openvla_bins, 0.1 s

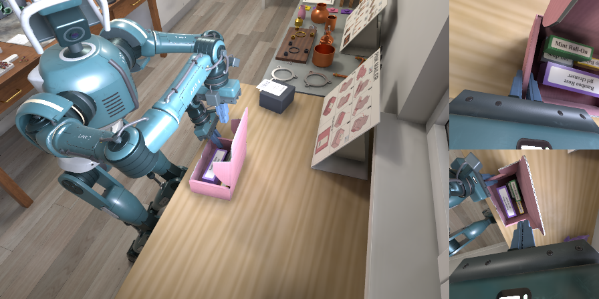R -2 -91 854, 16 68 71, 91 17 -37, 0. L -16 -24 1136, 51 67 54, -29 72 -63, 9. Base. Camera 862, -5 -67 -74

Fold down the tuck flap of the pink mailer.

129 128 128 127 126 126 12 128 128 128 128 128 128 0 128 128 128
